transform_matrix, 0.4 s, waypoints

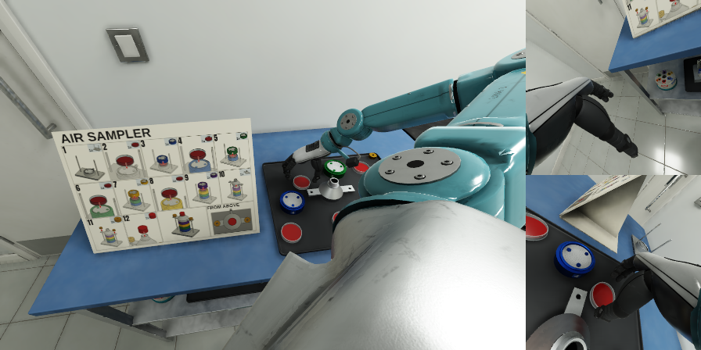R 293 -497 887, 0 0 -100, 90 44 0, 68, tips 15 6 125, 21 88 125, 4 89 125. L 364 195 892, -6 0 -100, -100 0 6, 96, tips 15 12 123, 21 -106 124, 4 -106 125. Base. Head -53 46. Camera 118 -64 1361, 42 -55 -72, -80 -61 0
right matrix: -0.440 0.898 0.003 0.293 0.898 0.440 0.002 -0.497 0.001 0.004 -1.000 0.887; gripper: 0.068; thumb: 0.015 0.006 0.125; index: 0.021 0.088 0.125; middle: 0.004 0.089 0.125
left matrix: 0.000 -0.998 -0.060 0.364 -1.000 0.000 0.001 0.195 -0.001 0.060 -0.998 0.892; gripper: 0.096; thumb: 0.015 0.012 0.123; index: 0.021 -0.106 0.124; middle: 0.004 -0.106 0.125
base: 0.000 0.000 0.000
head: -0.919 0.801

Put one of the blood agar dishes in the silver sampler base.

right matrix: -0.438 0.899 0.001 0.291 0.899 0.438 0.004 -0.497 0.003 0.003 -1.000 0.871
